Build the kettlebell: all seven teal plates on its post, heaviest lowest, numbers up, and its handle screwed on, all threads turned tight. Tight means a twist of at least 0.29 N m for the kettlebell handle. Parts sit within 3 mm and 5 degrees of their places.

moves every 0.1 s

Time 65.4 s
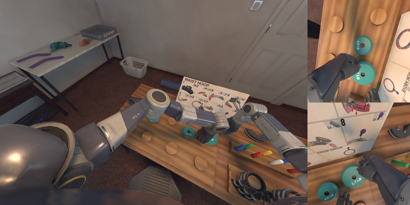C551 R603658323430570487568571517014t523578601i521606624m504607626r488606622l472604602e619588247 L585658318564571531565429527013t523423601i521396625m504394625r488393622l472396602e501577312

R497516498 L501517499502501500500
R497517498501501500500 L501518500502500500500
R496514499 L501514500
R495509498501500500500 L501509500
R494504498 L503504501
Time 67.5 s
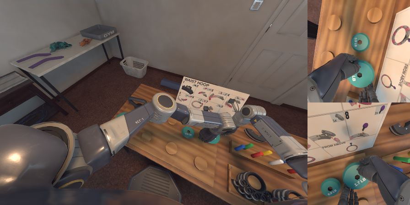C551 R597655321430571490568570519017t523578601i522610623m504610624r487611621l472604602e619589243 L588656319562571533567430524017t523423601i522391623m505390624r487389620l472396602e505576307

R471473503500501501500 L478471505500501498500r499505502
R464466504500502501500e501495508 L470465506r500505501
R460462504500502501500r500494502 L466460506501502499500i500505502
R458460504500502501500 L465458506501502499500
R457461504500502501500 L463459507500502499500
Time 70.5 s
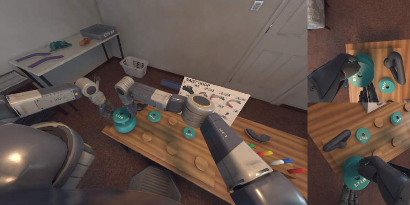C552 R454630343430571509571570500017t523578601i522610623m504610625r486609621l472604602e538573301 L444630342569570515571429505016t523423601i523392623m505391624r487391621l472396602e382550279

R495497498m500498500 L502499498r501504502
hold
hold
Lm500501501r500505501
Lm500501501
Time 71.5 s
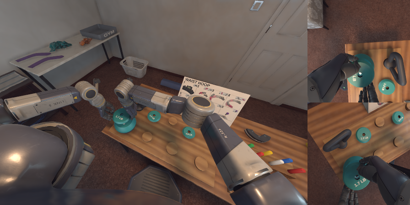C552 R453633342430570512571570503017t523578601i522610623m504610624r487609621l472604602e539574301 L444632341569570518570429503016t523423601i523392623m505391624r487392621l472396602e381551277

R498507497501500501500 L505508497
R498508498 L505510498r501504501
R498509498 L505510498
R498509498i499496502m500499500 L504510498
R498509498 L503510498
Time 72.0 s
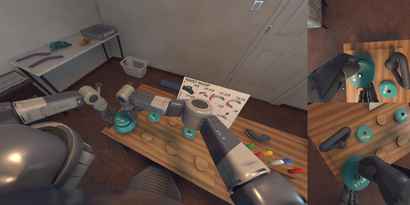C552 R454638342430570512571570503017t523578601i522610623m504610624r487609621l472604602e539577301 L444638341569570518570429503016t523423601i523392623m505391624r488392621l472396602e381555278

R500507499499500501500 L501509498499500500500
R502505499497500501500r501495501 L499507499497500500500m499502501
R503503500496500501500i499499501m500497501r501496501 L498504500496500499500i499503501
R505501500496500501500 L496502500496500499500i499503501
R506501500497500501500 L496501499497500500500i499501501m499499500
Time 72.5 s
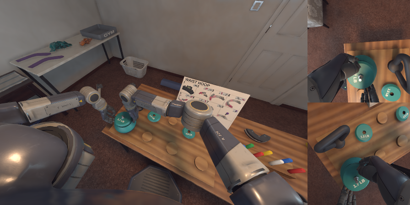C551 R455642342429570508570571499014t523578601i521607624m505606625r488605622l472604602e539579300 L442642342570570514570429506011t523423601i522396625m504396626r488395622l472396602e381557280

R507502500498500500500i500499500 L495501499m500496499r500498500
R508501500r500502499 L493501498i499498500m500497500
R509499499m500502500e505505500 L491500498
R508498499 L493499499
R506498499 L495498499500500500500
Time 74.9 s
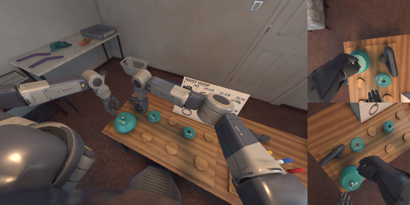C551 R474625348430571511570571495014t523578601i521606624m504607625r488607622l472604602e555574304 L454625348570571509571429505013t523423601i521396625m504393626r488393622l472396602e385548288

R538504512499503500500 L542504516500504500500
R537515512499504500500 L541515515500504500500
R534523510500504500500 L539523513500503499500
R532530509500503500500 L536529512500503499500
R531534509500503500500 L534534511500503500500
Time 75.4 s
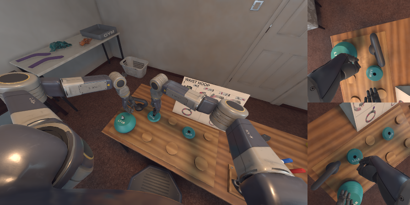C551 R493637354431571515570571489014t523578601i521606624m504607625r488607622l472604602e568579301 L475637356571570504570429500013t523423601i521396625m504393626r488393622l472396602e397555308

R531535510500504500500 L533535512500503501500
R530534509500503500500 L533534512501503500500
R528531508500503500500 L531531510501503500500
R524527506 L526526508500502500500
R517519504500502500500 L518518505500501500500
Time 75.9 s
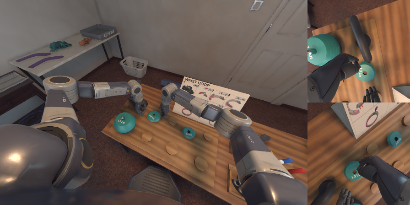C552 R506653359431570518569571486014t523578601i521606624m504607625r488607622l472604602e574587296 L490653361571570500570429497013t523423601i521396625m504393626r488393622l472396602e413567321

R510510502 L510511502
R505505500 L505505501
L503501500
R501500499
L501499499500501500500
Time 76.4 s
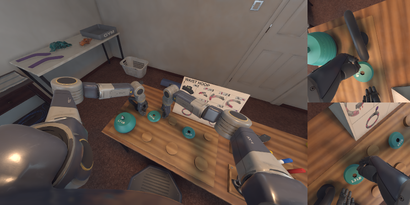C552 R509656360431570519569571485014t523578601i521606624m504607625r488607622l472604602e574588295 L493656362571570500570429496013t523423601i521396625m504393626r488393622l472396602e417570322

hold
hold
R500505499501500500500 L501506499502500500500
R499512500503500499500 L501513498503499500500
R498517499e492511497 L502516498502499500500
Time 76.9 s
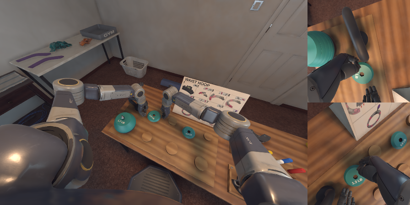C551 R509660360432571520569571487014t523578601i521606624m504607625r488607622l472604602e574589295 L494660362571570501570429495013t523423601i521396625m504393626r488393622l472396602e417571322

R498517499502500500500 L503517498502500500500
R498513499 L503513498
R497508499 L504508498
R495504499 L506504498
R493501500 L508501498
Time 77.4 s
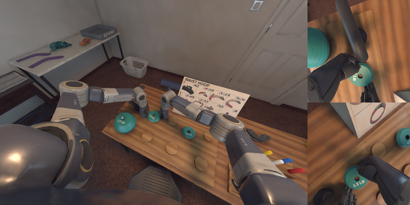C551 R507666361432570521570571488013t523578601i521606624m504606625r488607622l472604602e570593294 L496666362571570502570429494012t523423601i521396625m504395626r488393622l472396602e420575323

R492500500 L509500498
R492498500 L509499498
R494494500 L508495498
R495489499i500499501m500499501 L507490497m500501500r500501500
R496482499501500501500i500498501m500497500 L505483497501500499500r500501500
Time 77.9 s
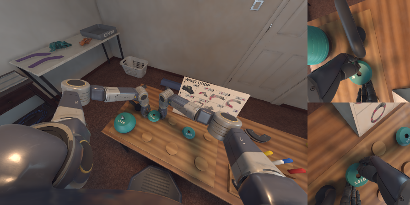C552 R504663361433571521570570487017t523578601i521609623m504610625r488610620l472604602e568591295 L498663361570571502571430494016t523423601i522393624m504391625r488390621l472396602e422574323

R497478498502500501500 L504478497e495493499
R497480497 L504480497501500498500
R497485498i500498501m500497501r500496501 L504485497r499503501
L505491498501501499500
R497496499
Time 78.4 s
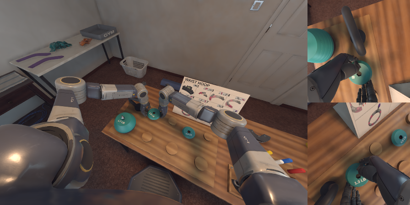C552 R504657361433571522570570488016t523578601i522608623m504609625r487609621l472604602e571589296 L498657362571571503571430492016t523423601i522392623m504391625r487391621l472396602e419570323

Rr500497501 L505497498500500499500
L504497497
hold
hold
R491489496501499501500 L498489495500499499500r501502501
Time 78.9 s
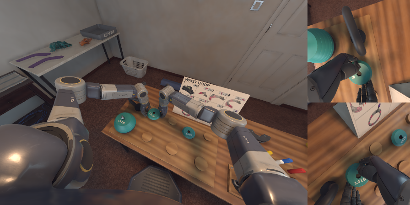C552 R504657361433571522570570488016t523578601i522609623m504609625r487609621l472604602e571589296 L498657361571571504571430492016t523423601i522392623m504391625r487391621l472396602e419570323

R483480494501497501500 L490481492500497499500i500503501
R475472492501496501500 L482472490500496499500
R470467489501495501500 L477466487500495498500
R467463488501494501500 L474463486501495498500i500502501
R466461488500494502500 L473462485501495499500r500503501
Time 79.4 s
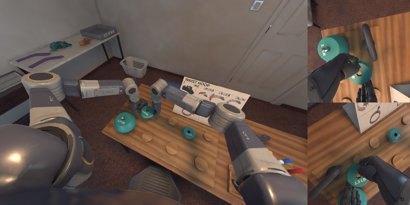C552 R492643357432571518571570495016t523578601i522609623m504609625r487610621l472604602e567582299 L486643357570570510571429497016t523423601i522393624m504391625r488391621l472396602e406560316

R465462488500494502500m500497500 L472462484500494499500
R464464487501493501500 L471465484500493499500i500503501
R461470485501492501500 L469471483500493499500
R459478484501492502500r500496502 L465479482501493499500
R456488484500492502500 L462489481501493499500
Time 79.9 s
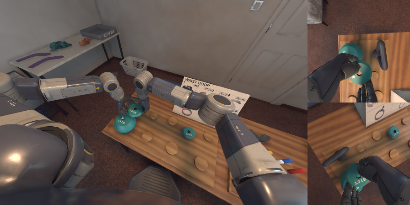C552 R471627349429570508571570505016t523578601i522609623m504609624r487609621l472604602e555574303 L465627349568570521571430507016t523423601i522392623m504391625r487391621l472396602e391548299

R454496483500491501500 L461497481501492499500
R457502484501492501500r500496501 L463503482501492499500
R462505485501493502500 L469505484501493499500
R473506488501495502500 L479505488500495500500
R483504492500497501500i500497501 L489504492
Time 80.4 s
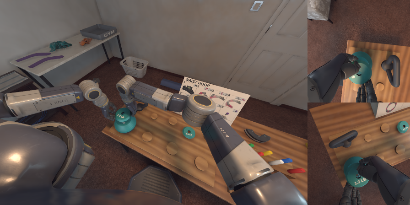C551 R453630343429570500570570515016t523578601i522609623m504609624r487609621l472604602e540573302 L447629342565570530569430515016t523423601i522391623m504391625r487391621l472396602e383547280

R491501495500498501500 L497502496500499499500
R495498497 L500500498i500504502
R497498497
hold
hold
Lr500502500
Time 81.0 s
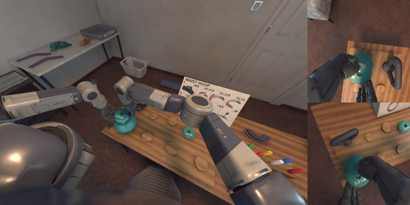C551 R451630342429570499569570516016t523578601i522609623m504609624r487609621l472604602e537573301 L445630341565570530569429516016t523423601i523392623m504392625r487391621l472396602e381547278

L504499498
R497500497 L504501498501500500500
R497503497501500502500 L503504498502500500500
R497506497502499502500 L503507498m499502500
R498509496 L504509497501500499500
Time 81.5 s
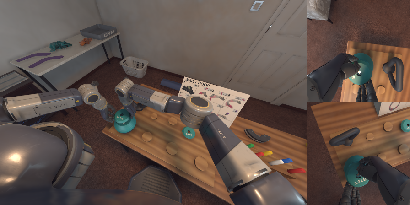C551 R451633342428570500569571517017t523578601i522609623m504609624r487609621l472604602e537575301 L445633341564570531569430515016t523423601i523392623m504392625r487392621l472396602e381548278

R498510497 L504511498m500502500
R499510498 L503511499
R500508499499500501500 L502509499499500499500
R501506500498500500500r501497501 L500506499498500499500r500502501
R503503501496500500500m500498501 L497504499496500499500
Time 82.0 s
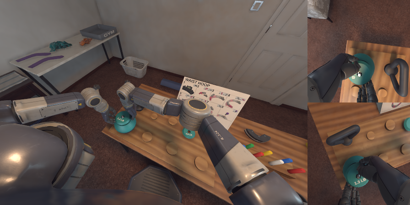C552 R451639343429570498569571516015t523578601i522608623m504608625r487608621l472604602e537577300 L444639341565570530569429516014t523423601i523394624m504392625r487392621l472396602e381552279

R505502501495500499500 L495502499495500499500
R506501501496500499500i499499501 L495501499496500499500
R508501501m500501500 L494501499497500499500i499498500
R509501502499500500500m500501500r499500500 L493501498
R510500501m500501500r500501500 L493500497i499498499
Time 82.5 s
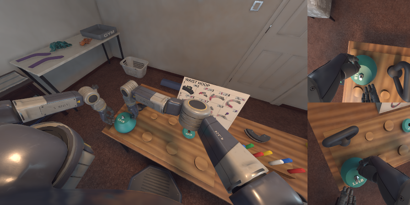C551 R454640344429570495569571512013t523578601i521605625m504607625r488606622l472604602e536577300 L441640341566570526567429520013t523423601i522395624m504394625r487393622l472396602e381553279

R508498500 L494499497
R506498500 L495498497
hold
R502499499
hold
hold
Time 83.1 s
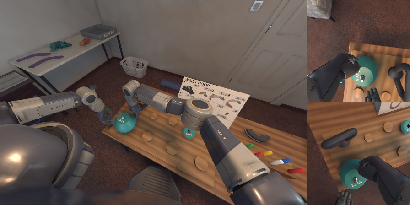C551 R457640345429570494569571512013t523578601i521604625m504607625r488607622l472604602e539577301 L439640340566570526568429520014t523423601i521394624m504394625r487393622l472396602e380552277

R505489498500501500500 L505488499500501500500
R509477496500502500500e510496504 L510476499500502500500
R517470495500503500500 L518470498500503500500
R525470494500504500500 L526470497500504500500
R534475493500505500500 L534476497500505500500
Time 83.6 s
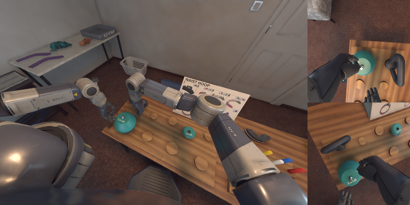C551 R464628343429570498570571509013t523578601i521604625m504607625r488607622l472604602e548575303 L446628340567571523568429518014t523423601i521394624m504394625r487393622l472396602e382545280

R540484491499505500500 L542484497500506500500
R546493490499506500500 L548492497500507500500
R549499489500507500500 L552499496500507500500
R550504489500508500500 L553504495500507500500e525511545
R550508489499508500500e543514484 L552508495500508499500
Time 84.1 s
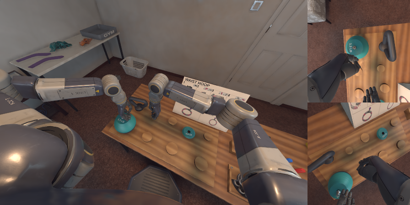C551 R492625338429570508571571498013t523578601i521604625m504607625r488607622l472604602e573577300 L475625337569571513570429508014t523423601i521394624m504394625r487393622l472396602e392546300

R548513489499507500500e539516481 L550513495500508499500
R547516490500507500500e538515478 L549516495500507500500
R547517490500507500500e536514475 L550517495500507500500
R547518490499507500500 L550518495500507500500
R546519490499507500500 L550519495500507500500
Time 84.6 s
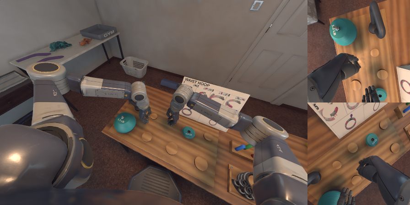C551 R518635333431570517569571487013t523578601i521604625m504607625r488607622l472604602e595585286 L503635335571571502571429498014t523423601i521394624m504394625r487393622l472396602e412554321

R546519491500507500500 L550518495500507500500
R547518490500507499500 L549518495500507500500
R547518490500507499500 L548518495500507500500
R546519490500507500500e521510464 L549518495500507500500
R546519491500507500500e517510464 L549518495501507500500
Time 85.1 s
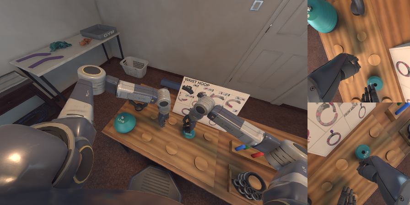C551 R544645329434570527567571478013t523578601i521604625m504607625r488607622l472604602e610591266 L531646332570571492570429489014t523423601i521394624m504394625r487393622l472396602e440564332

R545518491499507500500e515507465 L549518495501507500500
R545518491499507500500e512505467 L548518495500507500500
R541517491500506499500 L544517495500507499500
R535514493500506499500 L538514495500506499500
R525510495 L526509496
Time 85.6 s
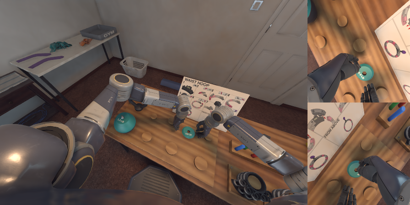C551 R566655325438570534564571470013t523578601i521604625m504607625r488607622l472604602e616594249 L555655330569571483568429480014t523423601i521394624m504394625r487393622l472396602e465572330

R515506497500502500500 L515505498500502500500
R506502498500502500500 L507502499
R502500499 L502501499
hold
hold
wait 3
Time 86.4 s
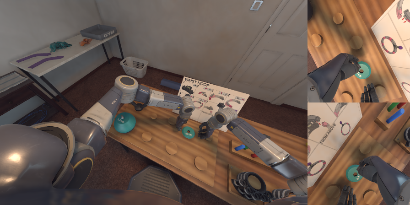C551 R569656325438570535563571469013t523578601i521604625m504607625r488607622l472604602e617594246 L558657330569571482568429479014t523423601i521394624m504394625r487393622l472396602e470574329

R497499500 L497499500
hold
hold
hold
R498507500501500499500 L500506499502500499500
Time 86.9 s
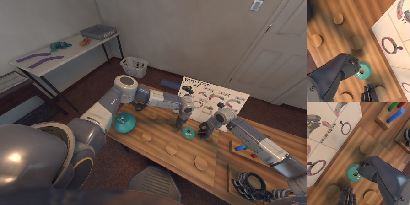C551 R569656325438570535563571469013t523578601i521604625m504607625r488607622l472604602e617594246 L558657330569571482568429479014t523423601i521394624m504394625r487393622l472396602e469574329

R497515500502500498500 L501513498
R497518500502500499500 L501517498502501499500
R497517500502500499500 L501517499502501499500
R496513500 L501514498
R496508501 L502508498
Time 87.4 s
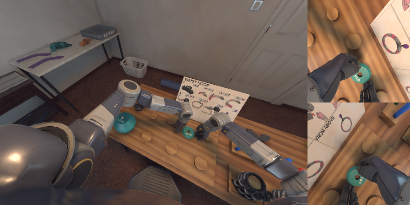C551 R568665326439571537564571471013t523578601i521604625m504607625r488607622l472604602e615597246 L559665329569570484566429476014t523423601i521394624m504394625r487393622l472396602e472578327

R494504501 L504504498
R492501502e495506504 L506501496
R491500503e495505505 L507500495r500499499
R491499503 L507499496
R493495502 L505495497r500499500
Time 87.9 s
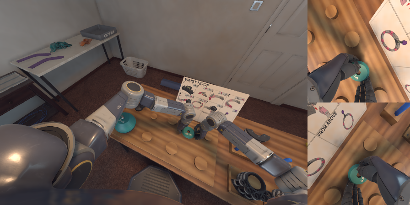C551 R565666327440571537565570470014t523578601i521605624m504607625r488608622l472604602e613599248 L562666328569571484567430476014t523423601i521394624m504394624r487393621l472396602e475579326

R494489501501500501500i500499500m500499500 L504489497r500501501
R495483500502500501500i500499500 L502482497501499498500r500502501
R496479499i500499500 L501479497r500503501
R496481498i500501500 L501481497501500499500
R496486499501500500500 L501486498
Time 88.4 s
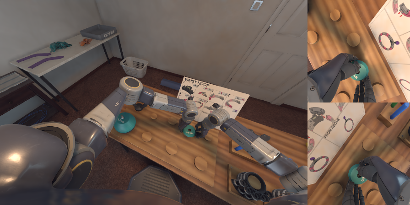C551 R564658327440571538565570471014t523578601i521606624m504608625r488609621l472604602e615596248 L562658327569571486567430475016t523423601i522391623m504392625r487390621l472396602e474574327

R496492500 L501491499m500501501
Ri500499500r499498500
hold
hold
R490489500r500498501 L494489499i500504502r500504501
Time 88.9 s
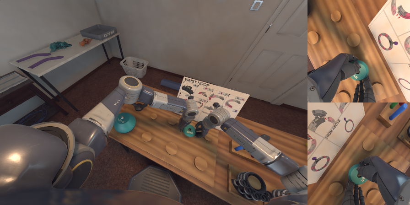C551 R564657327441571538565570472014t523578601i521606624m504608625r487608621l472604602e615596248 L562657328569571486567430475016t523423601i522391623m504392625r487391621l472396602e474573328

R483479501 L487479500500501499500m499500500
R475470502500501501500i500501500 L481469501
R470464503 L476463502500501499500m500501500
R467459504501501501500 L472459502
R466458504501501501500e491490530 L470458502499502499500
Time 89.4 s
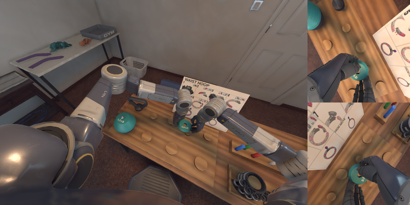C551 R551639329441571539565570470015t523578601i521607624m504608625r487609621l472604602e614591258 L549639329569571485566430474016t523423601i522392623m504392625r487392621l472396602e461563332

R464461503500501501500e487491533 L468461502m500501500
R461467504500501501500 L466467503499502499500
R456476505501502501500 L461476503
R452484505501502501500 L456484504500502499500
R448492505500502501500i499498501 L452492504500503499500
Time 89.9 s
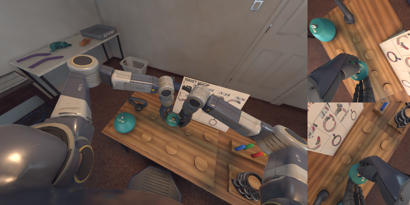C551 R529626331442571541564570468015t523578601i522607624m504608625r487609621l472604602e604586277 L528626332569570482565429472015t523423601i522392623m504393625r487392621l472396602e438554331

R446496506500502501500 L450496504
R446498506500502501500r501498500 L450498504499502500500
R447498505501502501500i500498501e458499528 L450499504499503500500
R447498505501502501500e456499524 L450499504
R447498505500502501500 L450499504500502500500
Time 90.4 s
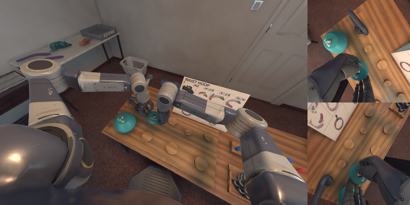C552 R504626335444571543563570466015t523578601i522608623m504608625r488609621l472604602e583584294 L502626335568570480564429470015t523423601i522392623m504393625r487392621l472396602e412552321

R447498506500502501500r500498501 L450499504500503500500
R448498505501502501500 L451499504499503500500e464502468
R448498505501502502500 L451498504499502500500r501502501
R449498505501503502500 L451498504500502500500
R449499505 L452500504500503500500
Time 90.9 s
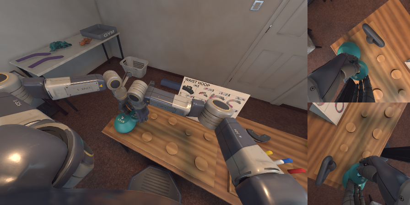C552 R476626338445571545561570463015t523578601i522608623m504608625r487609621l472604602e557579302 L475626339567570477563429468015t523423601i522392623m504393625r487391621l472396602e393551302

R451501505500502501500 L453503504
R455505505500502501500 L457506503499502500500r500503501
R462507504 L464507502499502500500
R474506502501501501500 L475506500
R485504501i500497501r501498501 L486505499500501500500
